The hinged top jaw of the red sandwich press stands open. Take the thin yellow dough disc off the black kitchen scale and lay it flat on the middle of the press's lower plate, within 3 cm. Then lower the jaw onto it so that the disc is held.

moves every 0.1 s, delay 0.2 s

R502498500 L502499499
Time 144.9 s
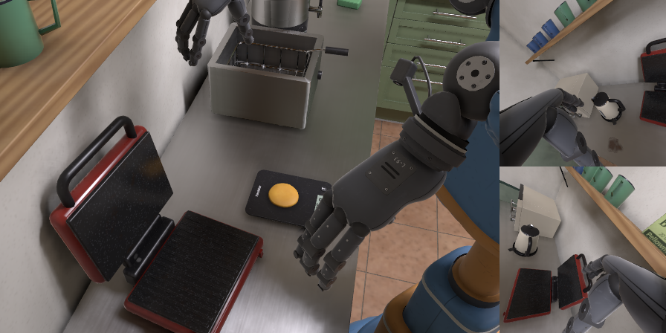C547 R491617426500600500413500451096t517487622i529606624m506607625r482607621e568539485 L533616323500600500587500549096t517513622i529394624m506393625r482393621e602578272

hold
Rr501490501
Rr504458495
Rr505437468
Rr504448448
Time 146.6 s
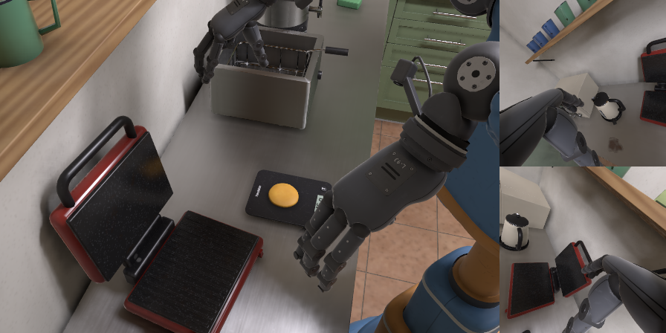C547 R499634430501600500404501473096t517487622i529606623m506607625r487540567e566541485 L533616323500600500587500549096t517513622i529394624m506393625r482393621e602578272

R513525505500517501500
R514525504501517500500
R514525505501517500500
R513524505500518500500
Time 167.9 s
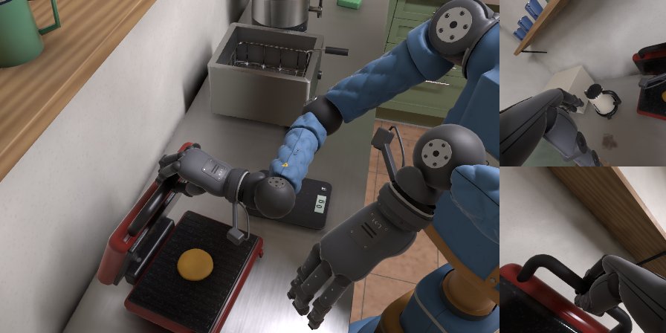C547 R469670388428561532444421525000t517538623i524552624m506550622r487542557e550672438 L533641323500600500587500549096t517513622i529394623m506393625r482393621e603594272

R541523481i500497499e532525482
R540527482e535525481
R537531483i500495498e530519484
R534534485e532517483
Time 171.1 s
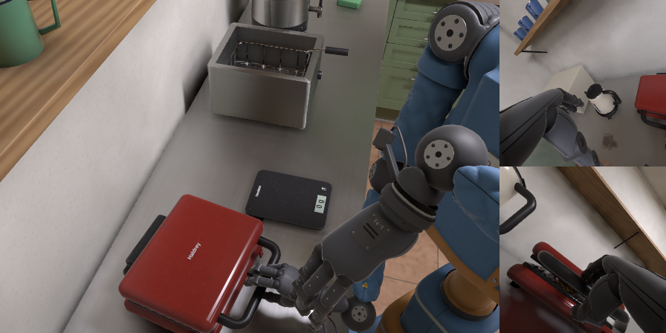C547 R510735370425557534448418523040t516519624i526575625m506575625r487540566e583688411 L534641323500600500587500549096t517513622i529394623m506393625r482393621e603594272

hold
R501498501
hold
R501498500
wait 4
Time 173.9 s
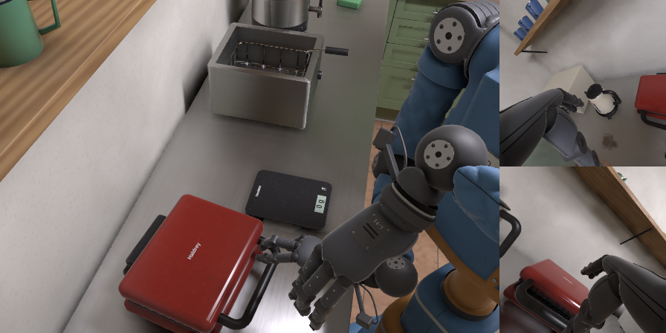C547 R522706364445580525427440533096t517487622i529602625m506607625r487540567e587691420 L534641323500600500587500549096t517513622i529394623m506393625r482393621e603594272

hold
hold
hold
hold
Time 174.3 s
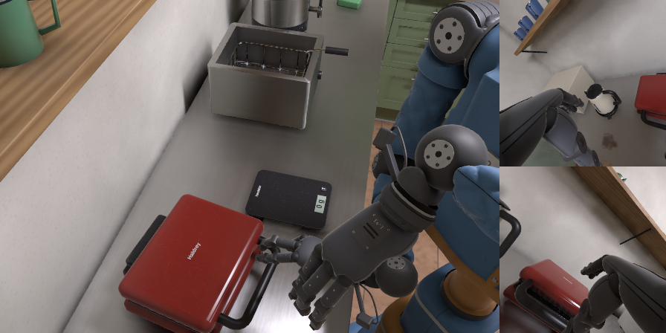C547 R522706364445580525427440533096t517487622i529602625m506607625r487540567e587691420 L534641323500600500587500549096t517513622i529394623m506393625r482393621e603594272

hold
hold
hold
hold
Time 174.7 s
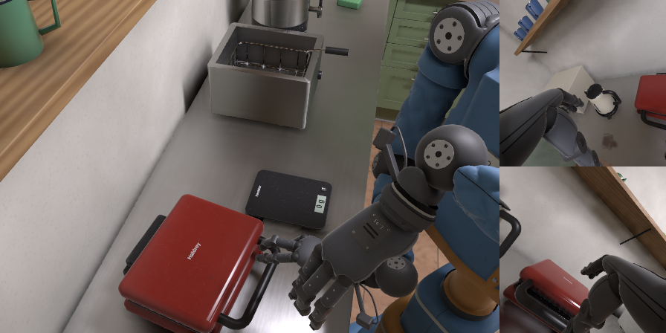C547 R522706364445580525427440533096t517487622i529602625m506607625r487540567e587691420 L534641323500600500587500549096t517513622i529394624m506393625r482393621e603594272

done
